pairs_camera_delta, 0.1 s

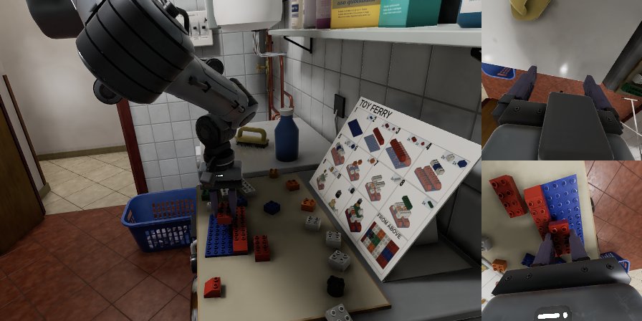R -38 121 732, 7 91 40, -100 5 6, 30. L -86 -144 1178, 7 91 40, 17 39 -91, 94. Base. Camera 474, -7 -91 -40

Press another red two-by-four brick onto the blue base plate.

R: position x=-24 y=+3 z=+31 rotation rx=-0.2 ry=-2.1 rz=-0.8 grip=-30 | L: position x=+0 y=+0 z=+0 | base forward=+0 left=+0 turn_left=+0.0
